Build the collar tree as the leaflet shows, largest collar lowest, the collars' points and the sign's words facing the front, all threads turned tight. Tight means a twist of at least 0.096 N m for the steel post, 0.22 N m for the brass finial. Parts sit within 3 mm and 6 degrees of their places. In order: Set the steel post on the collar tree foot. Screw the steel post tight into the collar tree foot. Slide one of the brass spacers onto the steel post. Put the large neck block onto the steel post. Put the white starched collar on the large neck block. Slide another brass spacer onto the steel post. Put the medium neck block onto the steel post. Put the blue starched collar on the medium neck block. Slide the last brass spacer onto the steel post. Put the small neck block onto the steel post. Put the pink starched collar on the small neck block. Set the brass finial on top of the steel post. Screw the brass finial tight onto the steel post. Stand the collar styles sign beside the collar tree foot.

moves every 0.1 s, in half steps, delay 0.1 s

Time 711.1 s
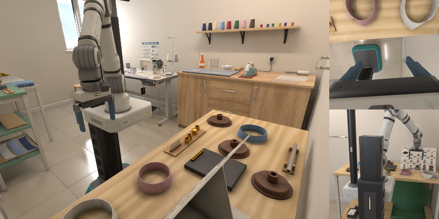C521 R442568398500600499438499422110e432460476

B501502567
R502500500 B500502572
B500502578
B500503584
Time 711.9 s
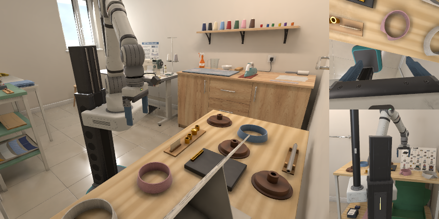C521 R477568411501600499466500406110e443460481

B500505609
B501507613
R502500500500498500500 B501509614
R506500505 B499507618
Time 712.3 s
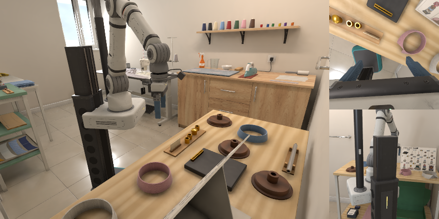C521 R500568427501600499487499401110e451460487

B500509622
B504513616
B502509613
B500508616
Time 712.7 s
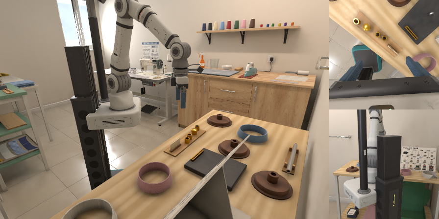C521 R522568453500600499515499401110e457460497

B505515605
B503512600
B499508602
B501515597
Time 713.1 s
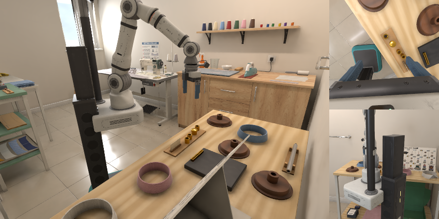C521 R536568483501600500543499410110e462460508

B500516598
B496512604
B499517603
B499520595
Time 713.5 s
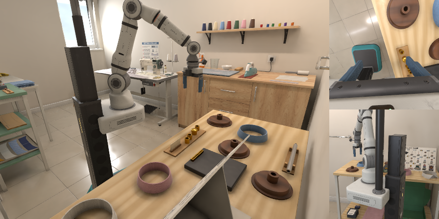C521 R541568512501600501564500424110e464460519

B496515594
B496518599
B498522593
B496519593
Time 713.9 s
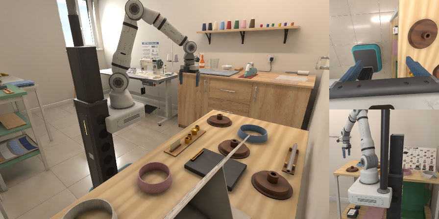C521 R539568543501600500580499440110e462460530

B497520596
B501526584
B500522576
B500521577
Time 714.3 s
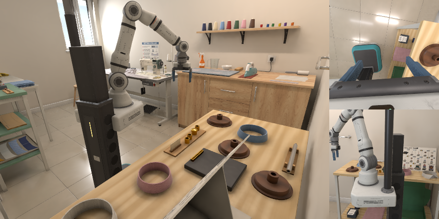C521 R530568569501600500591499460110e458460539

B503526570
R493500511 B502525567
R502500496500502500500 B501523568
B504526565
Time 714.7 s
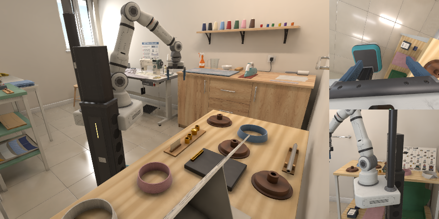C521 R522568584501600500597499475110e455460544

B504526561
B502523552
R507500489 B503524548
B503526542
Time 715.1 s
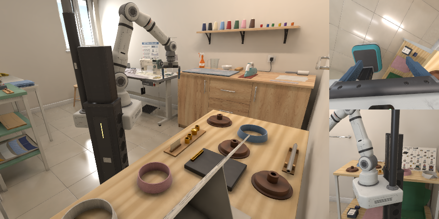C521 R512568597500600501599500487110e450460549

R498500504 B502524535
B502525531
B503526523
B502525517
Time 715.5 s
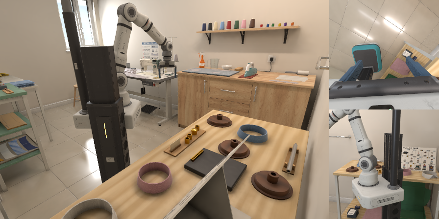C521 R506568604501600501600499494110e448460552

hold
R502500498
hold
hold
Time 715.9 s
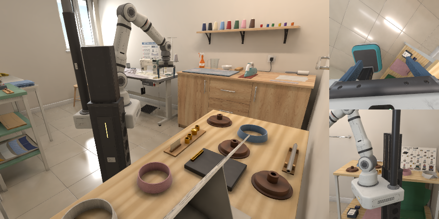C521 R504568607501600501600499496110e447460553

hold
hold
B500500500
B501500497
B502500493
